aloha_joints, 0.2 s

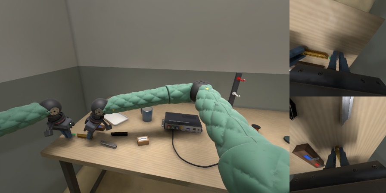R joints 97 42 -102 109 -96 57 -161, 791 -67 819, 27 34 -90, -78 63 0, 13. L joints 89 33 -89 97 82 -76 26, 845 37 823, 20 -16 -97, 63 77 0, 9. Torso joints 496. Camera 144 -47 1293, 80 -47 -38, -50 -87 0
[1.546, 0.575, -1.562, 1.701, 1.426, -1.327, 0.455, 0.08, 1.684, 0.729, -1.773, 1.908, -1.684, 0.993, -2.816, 0.11, 0.496]

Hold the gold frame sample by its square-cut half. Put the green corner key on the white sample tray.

[1.550, 0.575, -1.559, 1.700, 1.429, -1.331, 0.454, 0.00, 1.684, 0.729, -1.773, 1.908, -1.684, 0.993, -2.816, 0.00, 0.496]
